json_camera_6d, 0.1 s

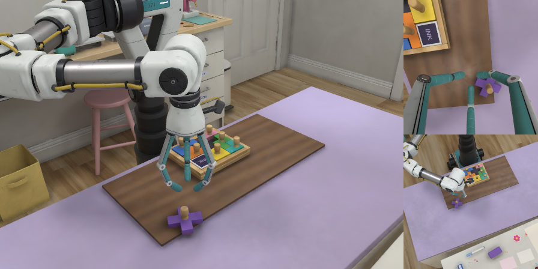R -31 109 850, 1 85 53, 3 53 -85, 30, tips 0 -22 199, 18 11 199, -18 11 199. Camera 590, -4 -86 -51
{"arm": {"position": [-0.031, 0.109, 0.850], "rotation": [1.000, -0.021, 0.023, 0.031, 0.529, -0.848], "gripper": 0.030, "thumb": [0.000, -0.022, 0.199], "index": [0.018, 0.011, 0.199], "middle": [-0.018, 0.011, 0.199]}}

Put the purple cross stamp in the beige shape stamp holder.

{"arm": {"position": [-0.037, 0.152, 0.814], "rotation": [0.996, -0.071, 0.044, 0.074, 0.502, -0.862], "gripper": 0.030, "thumb": [0.000, -0.021, 0.199], "index": [0.018, 0.011, 0.199], "middle": [-0.019, 0.011, 0.199]}}
